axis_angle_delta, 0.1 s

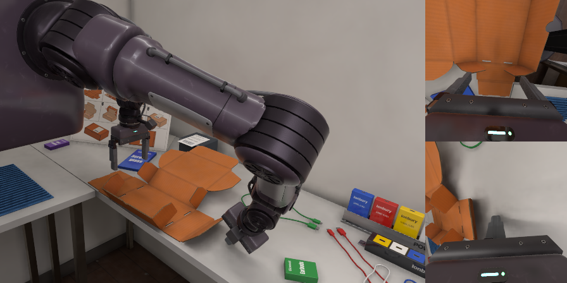R 426 -279 820, 25 54 -80, 0 -83 -56, 0. L 416 123 909, -1 0 -100, -100 -1 1, 110. Base. Camera -207 -679 1387, 74 57 -37, 63 -77 8

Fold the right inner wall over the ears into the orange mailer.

right position: 0.0 0.0 0.0
left position: 1.7 -0.3 -1.2; rotation: -0.26 0.93 -0.26 1.9
base: 0.0 0.0 0.0
